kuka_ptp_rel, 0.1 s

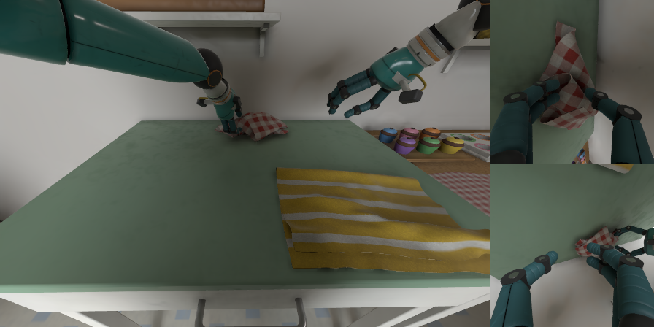R joints 56 59 -43 83 83 -57 -69, 613 -246 932, 46 42 -79, -21 91 36, 43, tips 0 -31 146, 12 30 147, -12 30 146. L joints 81 19 -80 41 62 -33 -142, 732 27 855, 66 -23 -71, 69 -18 70, 38, tips 0 28 146, 12 -27 147, -12 -27 146. Torso joints 487. Base. Head 0 36. Camera 196 0 1061, 81 0 -58, 0 -100 0

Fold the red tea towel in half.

R: GRIP(43.1)
L: PTP_REL {A1 -0.05, A2 -0.89, A3 0.34, A4 -1.80, A5 1.11, A6 0.37, A7 -1.76}
L: GRIP(37.8)
